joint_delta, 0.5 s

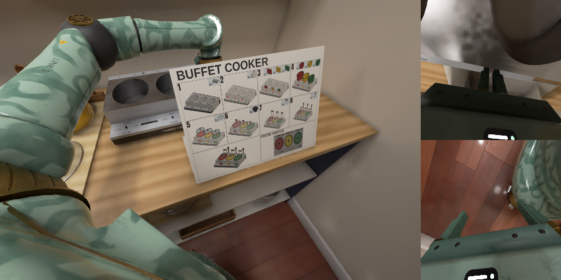R joints 31 32 -123 57 -141 21 -110, 83 -323 362, -26 0 -97, -1 100 0, 110. L joints 114 39 -107 72 145 -103 111, 589 261 922, -13 -16 -98, 76 -65 1, 9. Torso joints 234. Base. Head 30 50. Camera 179 39 1263, 56 32 -77, 50 -87 0

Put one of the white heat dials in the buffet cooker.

R500499499498502499499500 L502496497497504493504517 B500500500
